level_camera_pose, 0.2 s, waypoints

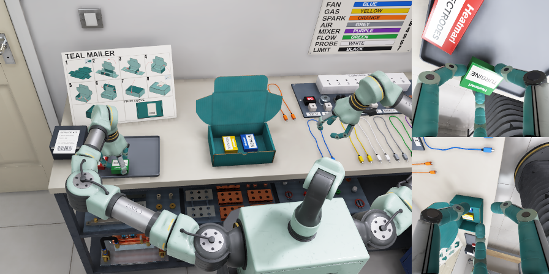R 458 926 933, -28 94 21, -39 9 -92, 40, tips 0 -28 147, 24 14 147, -24 14 146. L -265 1111 897, 7 100 0, 45 -4 89, 52, tips 0 35 146, 28 -16 146, -30 -18 146. Base. Camera 1977, 3 73 69, 100 -4 0
R614732483472594521461509408040t500500500i500500500m500500500 L434778474507600500545496589052t500500500i500500500m500500500 B500500500

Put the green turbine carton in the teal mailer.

Rm501500500 L438764475507600500539497592037t500490497i491506497m511511496
